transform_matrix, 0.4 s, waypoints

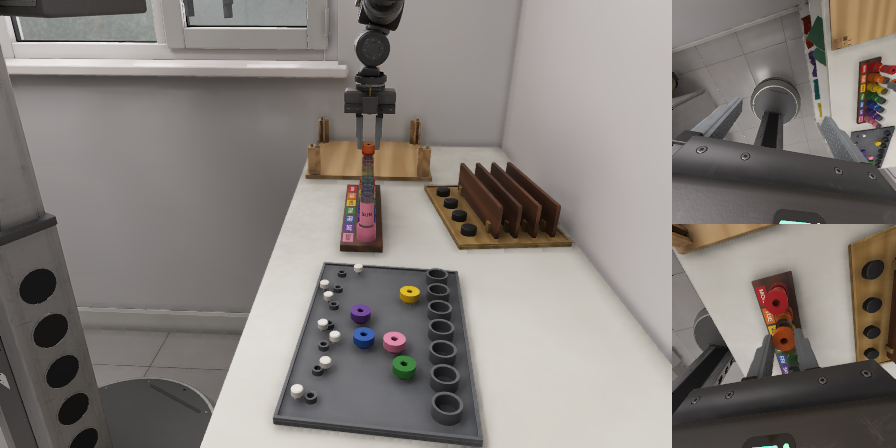R 524 -382 146, -1 0 -100, 47 -88 -1, 28. L 458 11 417, 0 0 -100, 0 -100 0, 110. Camera -478 -911 473, 77 47 -42, 52 -85 0
right matrix: 0.883 0.469 -0.007 0.524 0.469 -0.883 0.002 -0.382 -0.005 -0.005 -1.000 0.146; gripper: 0.028
left matrix: 1.000 0.000 -0.001 0.458 0.000 -1.000 0.000 0.011 -0.001 0.000 -1.000 0.417; gripper: 0.110

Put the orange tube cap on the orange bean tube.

right matrix: 0.883 0.470 -0.008 0.525 0.470 -0.883 -0.003 -0.382 -0.009 -0.001 -1.000 0.140; gripper: 0.000
left matrix: 1.000 0.001 0.000 0.457 0.001 -1.000 0.001 0.010 0.000 -0.001 -1.000 0.417
